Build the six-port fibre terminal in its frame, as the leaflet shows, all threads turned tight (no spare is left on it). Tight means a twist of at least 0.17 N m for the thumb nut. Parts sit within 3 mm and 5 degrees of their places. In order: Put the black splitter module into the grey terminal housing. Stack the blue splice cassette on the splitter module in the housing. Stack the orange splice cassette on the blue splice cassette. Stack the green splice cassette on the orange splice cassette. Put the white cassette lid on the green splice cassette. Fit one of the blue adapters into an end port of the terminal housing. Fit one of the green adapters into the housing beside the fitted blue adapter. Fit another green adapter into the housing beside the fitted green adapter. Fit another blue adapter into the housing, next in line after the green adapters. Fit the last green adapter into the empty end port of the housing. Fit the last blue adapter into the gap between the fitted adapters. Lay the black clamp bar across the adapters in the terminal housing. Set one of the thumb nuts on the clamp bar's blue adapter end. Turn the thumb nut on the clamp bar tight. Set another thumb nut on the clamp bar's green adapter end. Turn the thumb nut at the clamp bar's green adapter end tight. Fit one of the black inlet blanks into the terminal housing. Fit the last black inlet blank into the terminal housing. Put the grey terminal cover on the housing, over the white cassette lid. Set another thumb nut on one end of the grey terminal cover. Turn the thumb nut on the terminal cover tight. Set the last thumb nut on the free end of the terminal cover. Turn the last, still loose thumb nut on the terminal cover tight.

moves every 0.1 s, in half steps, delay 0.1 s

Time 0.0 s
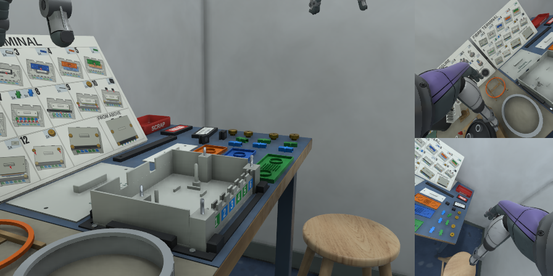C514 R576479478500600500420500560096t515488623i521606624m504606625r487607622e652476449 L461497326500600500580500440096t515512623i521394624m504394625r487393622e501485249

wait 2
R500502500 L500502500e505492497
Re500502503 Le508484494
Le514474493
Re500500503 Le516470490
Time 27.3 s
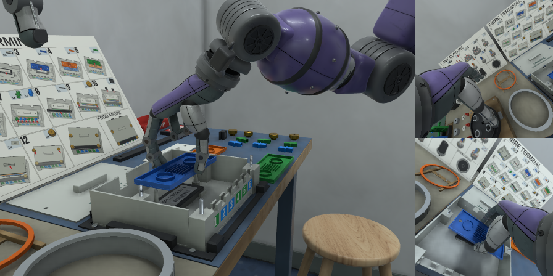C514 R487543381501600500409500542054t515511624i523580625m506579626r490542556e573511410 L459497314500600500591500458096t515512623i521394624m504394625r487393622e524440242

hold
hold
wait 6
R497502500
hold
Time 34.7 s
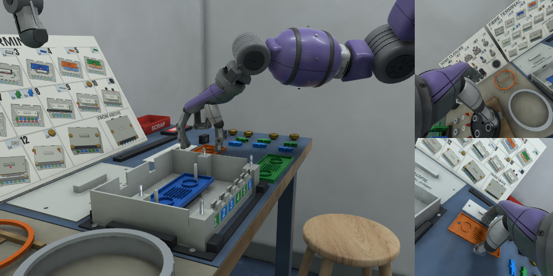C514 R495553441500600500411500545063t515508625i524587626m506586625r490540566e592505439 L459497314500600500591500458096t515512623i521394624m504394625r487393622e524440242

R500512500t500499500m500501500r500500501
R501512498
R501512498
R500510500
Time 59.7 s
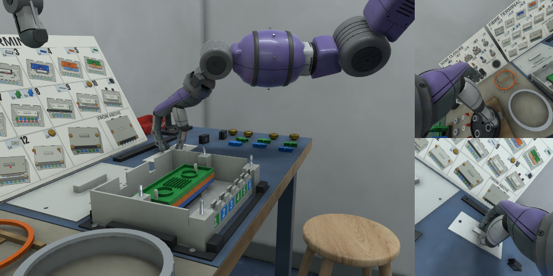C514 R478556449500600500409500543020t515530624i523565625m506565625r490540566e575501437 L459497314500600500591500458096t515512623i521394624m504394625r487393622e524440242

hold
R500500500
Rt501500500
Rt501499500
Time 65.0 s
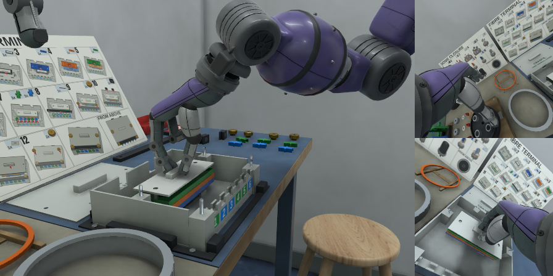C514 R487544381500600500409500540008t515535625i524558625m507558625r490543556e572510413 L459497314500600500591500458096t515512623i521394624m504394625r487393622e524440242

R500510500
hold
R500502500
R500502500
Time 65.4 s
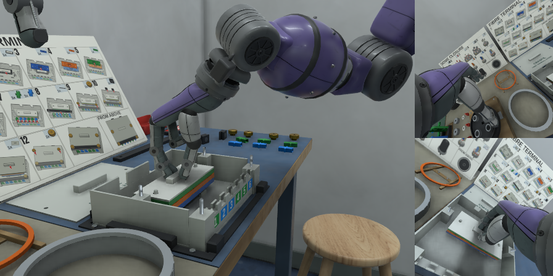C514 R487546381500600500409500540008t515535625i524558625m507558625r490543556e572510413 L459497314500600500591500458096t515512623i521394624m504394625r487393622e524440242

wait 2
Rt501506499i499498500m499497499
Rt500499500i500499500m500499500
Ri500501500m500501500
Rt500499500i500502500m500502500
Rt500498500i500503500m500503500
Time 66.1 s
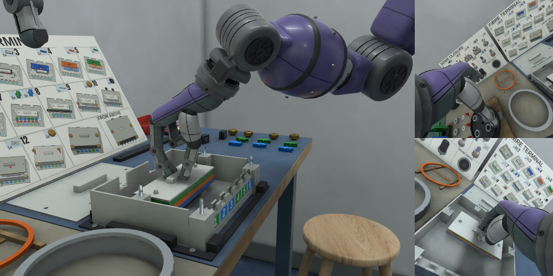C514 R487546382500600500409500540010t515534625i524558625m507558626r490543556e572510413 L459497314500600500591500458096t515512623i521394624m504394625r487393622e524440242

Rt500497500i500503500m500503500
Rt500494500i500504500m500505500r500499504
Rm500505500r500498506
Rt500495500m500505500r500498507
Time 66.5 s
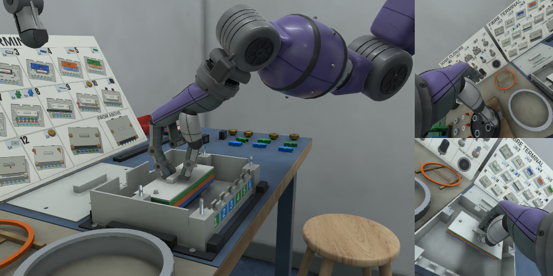C514 R487546381500600500409500540015t515532624i524562625m507562625r490542557e572510413 L459497314500600500591500458096t515512623i521394624m504394625r487393622e524440242

Rr500499505
R500500500i500501500m500501500r500499504
Rm500499500
R500494500m500498500
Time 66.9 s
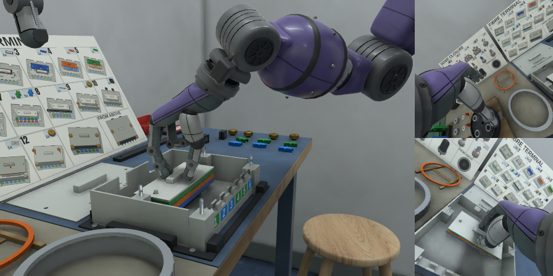C514 R487546381500600500409500540022t515528624i524564625m507566625r490540565e572510413 L459497314500600500591500458096t515512623i521394624m504394625r487393622e524440242

R500486500t500503500i500499500
R500478500t501509498i500497499m500498499r500501498
R500476500t500501500i500500501m499500500r500500501
R500480500i500501500r500500501
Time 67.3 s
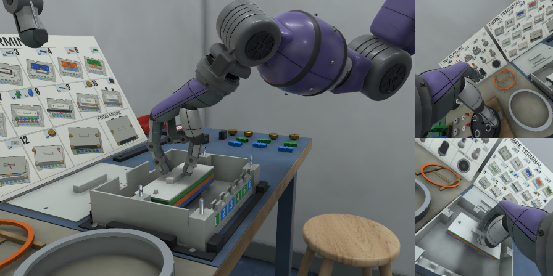C514 R487544382500600500409500540018t515531624i524563625m507564625r490540565e572510413 L459497314500600500591500458096t515512623i521394624m504394625r487393622e524440242

Rm500501501
R500498500t500499500
hold
hold
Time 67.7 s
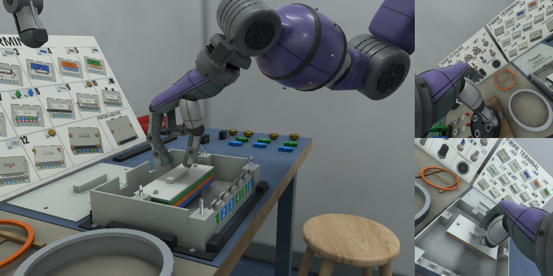C514 R487541381500600500409500540020t515529624i524564625m506565626r490540566e571510413 L459497314500600500591500458096t515512623i521394624m504394625r487393622e524440242

Rt500499500i500502501m500499499
Rt500490502i499513503m499492494
Rt500476502i498526502m499481477
Rt500467500i494532499m500481462
Rt500470497i495527496m501490460
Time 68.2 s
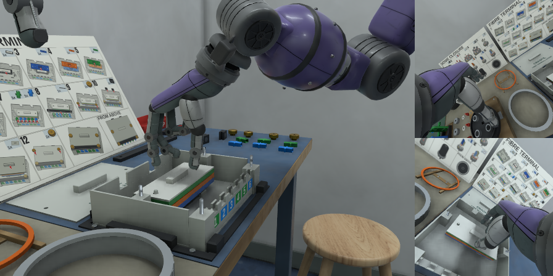C514 R487541381500600500409500540039t515513626i522585628m505549608r490540566e571510413 L459497314500600500591500458096t515512623i521394624m504394625r487393622e524440242

Ri494515496m501497478
Rt500492498m500499492
Rm500500496
hold
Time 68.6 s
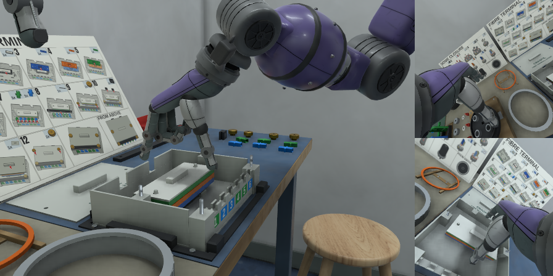C514 R487541381500600500409500540070t515488623i515605624m506542577r490540566e571510413 L459497314500600500591500458096t515512623i521394624m504394625r487393622e524440242

R500490500t500509501i500494501m500501498
R500474500t500511501i500489501e489492507
R510460513t500512501i500488501
R529462537t500512500i500488500
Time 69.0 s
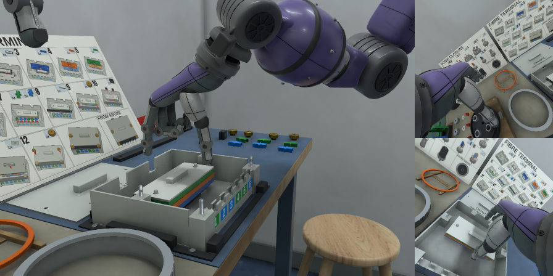C514 R487538382500600500409500540057t515498624i515596625m506543575r490540566e570509413 L459497314500600500591500458096t515512623i521394624m504394625r487393622e524440242

R547474559t500512500i500486500
R557490573500502500500t500512500i500487500
R562504576t500511500i500489500
R563512575i500492500m500500499r500500499e575496564
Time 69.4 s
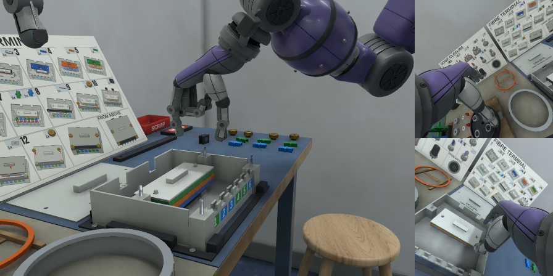C514 R497533394499600500409499541034t515512625i515580625m506543575r490540566e577510422 L459497314500600500591500458096t515512623i521394624m504394625r487393622e524440242

R563516578t500498500i500499500m500500499r500501500
R563518580t500501500i500499500m501500500r500500501
R563520578t501509499i501490499m500500499r500500499
R563520578500502500500t501522496i502479496m500500497r500500497
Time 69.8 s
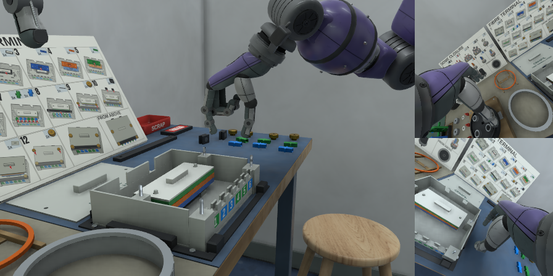C514 R509536410499600500409499541028t515516625i515575625m507543574r490540566e594508435 L459497314500600500591500458096t515512623i521394624m504394625r487393622e524440242

R563520578t500502500i499500500m500500501r500499500
R563518578t500493501i499510502m500500502r500500501e581452556
R565520579r500500502e581442556
R565520579t500495500i500505500e577434551
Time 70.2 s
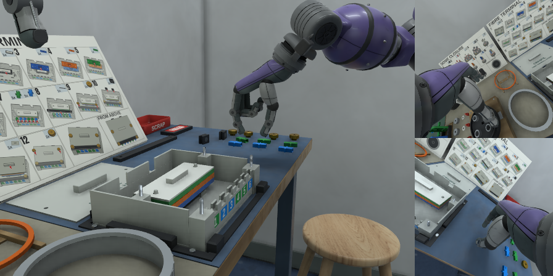C514 R522540426499600500409499542021t515522624i515572625m506543574r490540566e612501446 L459497314500600500591500458096t515512623i521394624m504394625r487393622e524440242

R562520576500502500500e571430543
R563522578
R562524576
R558528571
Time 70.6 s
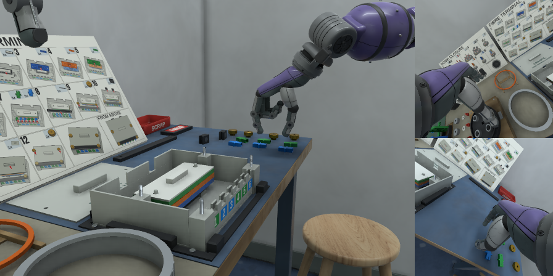C514 R535545442499600500409499542025t515519624i515575625m506543574r490540566e627486456 L459497314500600500591500458096t515512623i521394624m504394625r487393622e524440242

R547532556
R531536535
R514530517
hold
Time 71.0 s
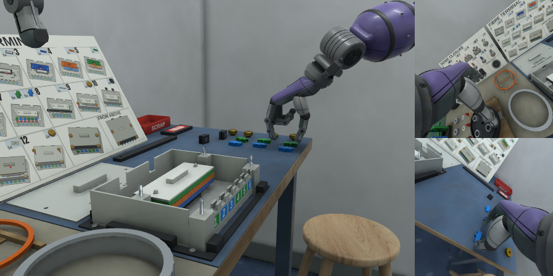C514 R543551452499600500409499542025t515519624i515575625m506543574r490540566e634476460 L459497314500600500591500458096t515512623i521394624m504394625r487393622e524440242

hold
hold
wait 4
R500502500500502497500
R500504500500504497500
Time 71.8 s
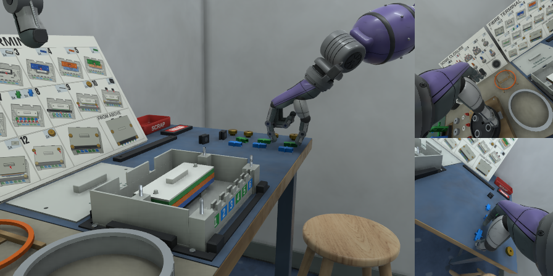C514 R543552452499600500409499543025t515519624i515575625m506543574r490540566e634477459 L459497314500600500591500458096t515512623i521394624m504394625r487393622e524440242

R500508500
R500510500500502500500
R500512500
R500512500
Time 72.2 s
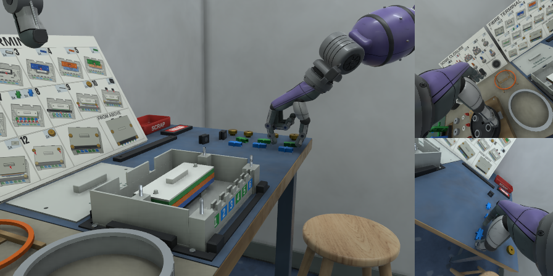C514 R544554452501600500410501544025t515519624i515575625m506543574r490540566e634478458 L459497314500600500591500458096t515512623i521394624m504394625r487393622e524440242

R500510500
R500508500
R500506500
R500506500
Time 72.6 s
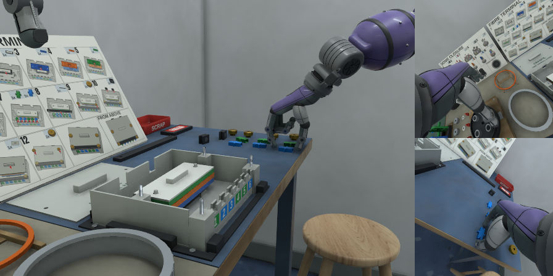C514 R544556452501600500410501545025t515519624i515575625m506543574r490540566e634480457 L459497314500600500591500458096t515512623i521394624m504394625r487393622e524440242

R500506500
R500506500
hold
R500500500
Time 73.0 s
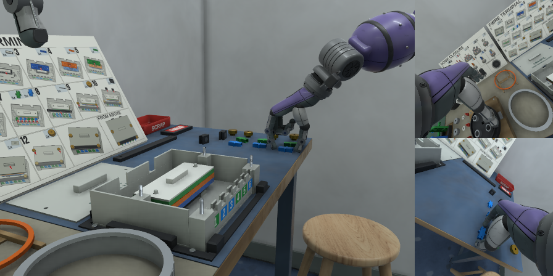C514 R543557452500600500410500544025t515519624i515574625m506543574r490540566e634480457 L459497314500600500591500458096t515512623i521394624m504394625r487393622e524440242

hold
Ri500501501
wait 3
R500502500i499501500
R500504500t500502500i500497500
Rt500504501i500494500
hold
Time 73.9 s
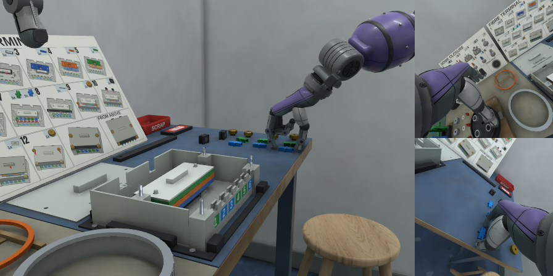C514 R543557452500600500410500545024t515520624i515573626m506543574r490540566e634480457 L459497314500600500591500458096t515512623i521394624m504394625r487393622e524440242

Rt500504500i500493499
Rt499506499i500492499
hold
Rt500500499i500499500
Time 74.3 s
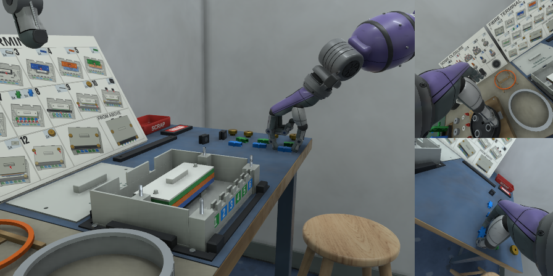C514 R543557452500600500410500544017t515525624i515569626m506543574r490540566e634480457 L459497314500600500591500458096t515512623i521394624m504394625r487393622e524440242

Rt501504499i501494498m500500499r500500499
Rt502508499i502490498m500500497r500500497
hold
R501500498t500508498m500500497r500500497
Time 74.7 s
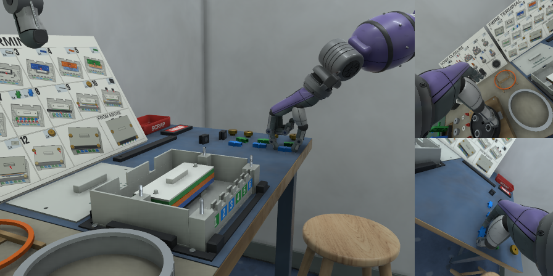C514 R543557452500600500410500545015t516525624i515568625m506543572r490540564e634480457 L459497314500600500591500458096t515512623i521394624m504394625r487393622e524440242

R499488494t500509498i501490498m500500497r500500497
R496472489m500500497r500500497
R482458465m500500497r500500497
R471454437500498500500
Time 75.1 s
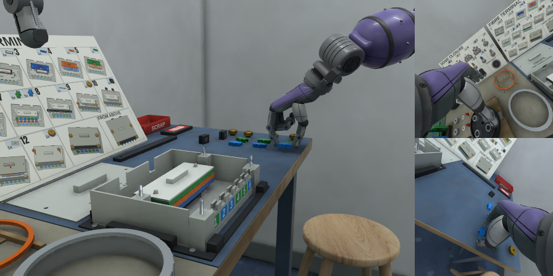C514 R543553451500600500411500545015t515525624i515568625m506544568r490540561e634480457 L459497314500600500591500458096t515512623i521394624m504394625r487393622e524440242

R462456414m500500497r500501497
R456458405
R453460399500498500500m500500497r500501498
R453462399e433574453
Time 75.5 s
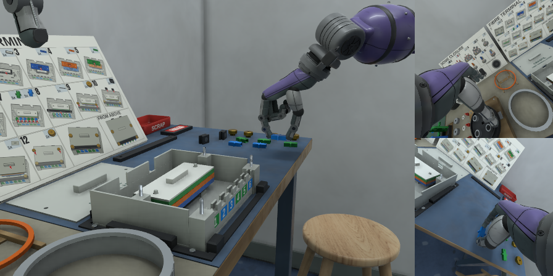C514 R535544433500600500410500544015t515525624i515568625m507544565r490541557e629489453 L459497314500600500591500458096t515512623i521394624m504394625r487393622e524440242

R453462399500498500500m500501498r500501499e424568448
R453464399
R453462397500498500500
R454468398
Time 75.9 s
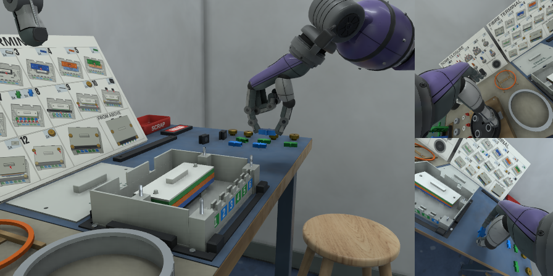C514 R525536413500600500410500543016t515525624i515568625m507545563r490542556e614503442 L459496314500600500591500458096t515512623i521394624m504394625r487393622e524440242

R453476397500498500500
R455494401e420530427
R466528425500498500500e457518449
R480560452e491510470
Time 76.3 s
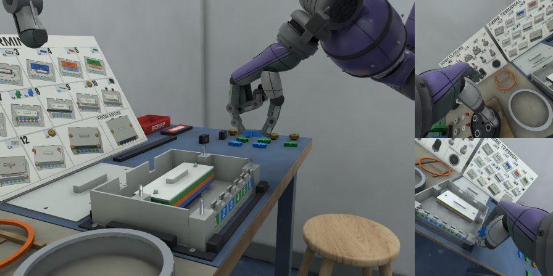C514 R516533392500600500409500542016t515525624i515568625m507545563r490542556e596512426 L459497314500600500591500458096t515512623i521394624m504394625r487393622e523440242

R492564481
R499550494
R500526500
hold
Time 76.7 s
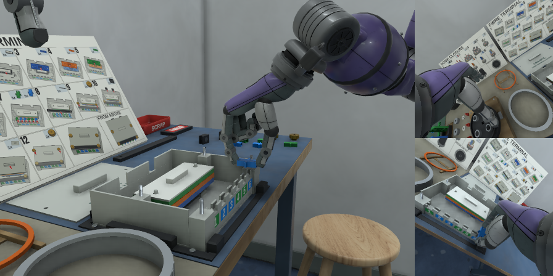C514 R515544388500600500409500542016t515525624i515568625m507545563r490542556e596514422 L459497314500600500591500458096t515512623i521394624m504394625r487393622e524440242

hold
R502500501
hold
hold
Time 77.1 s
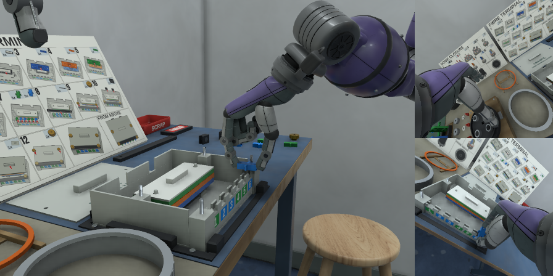C514 R515545388500600500409500542016t515525624i515568625m507545563r490542556e597514422 L459497314500600500591500458096t515512623i521394624m504394625r487393622e524440242

hold
R500502500
R499504502500502500500
R499506502
R500506500
R500506500
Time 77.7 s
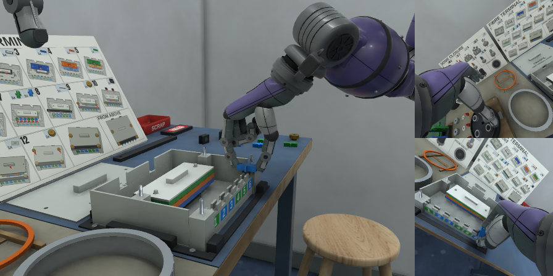C514 R515545388500600500409500542016t515525624i515568625m507545563r490542556e597514421 L459497314500600500591500458096t515512623i521394624m504394625r487393622e524440242

R500506500
R500508500
R500510500
R500510500
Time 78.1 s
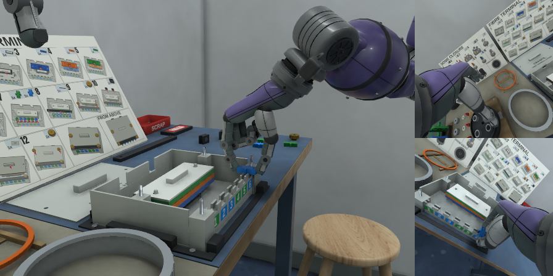C514 R514547388500600500409500542016t515525624i515568625m507545563r490542556e597514421 L459497314500600500591500458096t515512623i521394624m504394625r487393622e524440242

R500508500
R500506500
R500504500
Rt502509498r500501500
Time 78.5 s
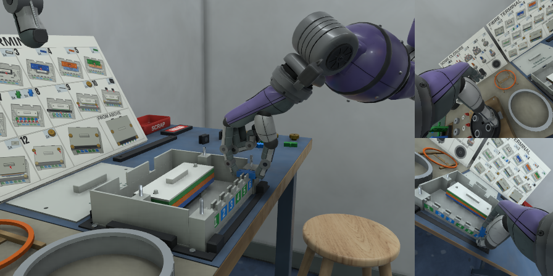C514 R514548388500600500409500542016t515525624i515568625m507545563r490542556e598514421 L459497314500600500591500458096t515512623i521394624m504394625r487393622e524440242

hold
hold
Rt500505499i500495499
Rt499500500i500501500r500499500
Rt499499500
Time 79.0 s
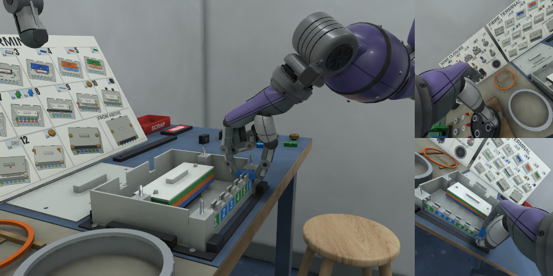C514 R514548388500600500409500542016t516525624i515568625m507545563r490543556e598514421 L459497314500600500591500458096t515512623i521394624m504394625r487393622e524440242

Rt500499500i501502500
Rt500498500i500502500
Rt500497500i500503500
Rt500497500i500503500m500500501
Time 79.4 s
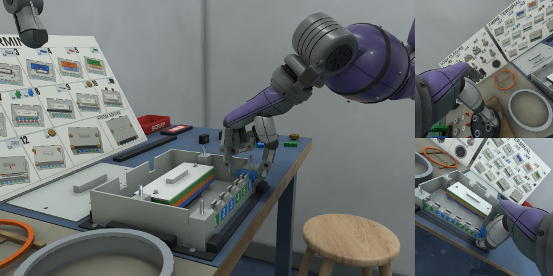C514 R514548388500600500409500542020t515523624i515571625m507545563r490542556e598514421 L459497314500600500591500458096t515512623i521394624m504394625r487393622e524440242

Rm500499505r500499505
Rm500500506r500498506
Rt500499500i500501500m500500506r500498506
R500498500m500500506r500499505
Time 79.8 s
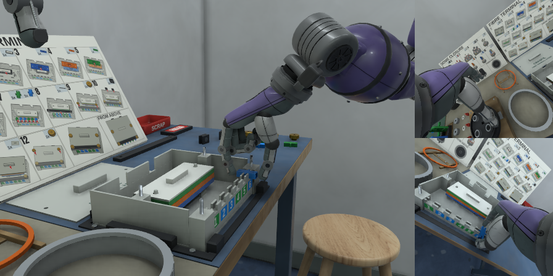C514 R514548388500600500409500542023t515521624i515573625m507544568r490541561e598514421 L459497314500600500591500458096t515512623i521394624m504394625r487393622e524440242

hold
R500488500m500500503
R500470500r500500501
R505448512
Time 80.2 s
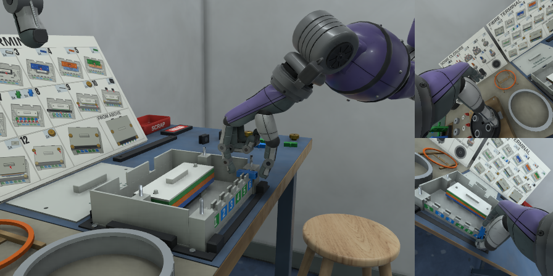C514 R515547388500600500409500542024t515520624i515574625m507544574r490540565e598514421 L459497314500600500591500458096t515512623i521394624m504394625r487393622e524440242

R516432534500498500500e497490532
R529442563500496500500t500499500i500501500e520480558
R540474587500494500500e550468577
R547504603501492498500t500499500e578454587
